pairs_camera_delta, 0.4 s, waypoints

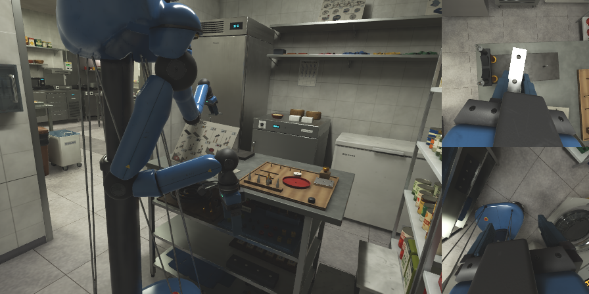R 39 254 848, 10 95 29, 25 26 -93, 94. L -44 -241 1767, 30 75 59, 71 24 -66, 29. Base. Camera 1383, 5 -96 -26

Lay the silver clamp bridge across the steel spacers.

R: position x=+0 y=+0 z=+0 | L: position x=-83 y=-13 z=+100 rotation rx=-1.8 ry=-12.4 rz=-2.7 grip=-29 | base forward=+0 left=+0 turn_left=+0.0
